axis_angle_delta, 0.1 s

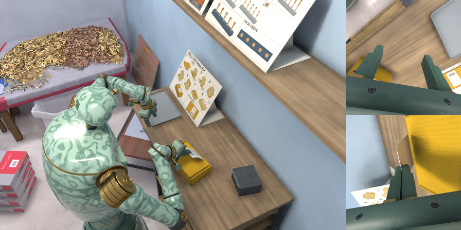R 467 -52 157, 78 10 -61, -61 -8 -79, 0. L 401 235 162, 14 2 -99, 77 62 12, 66. Base. Camera 21 -848 1346, 30 64 -71, 89 -46 -4

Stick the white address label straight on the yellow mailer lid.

right position: 0.0 0.0 0.0; rotation: 0.92 -0.30 -0.24 0.1
left position: 0.0 0.0 0.0
base: 0.0 0.0 0.0
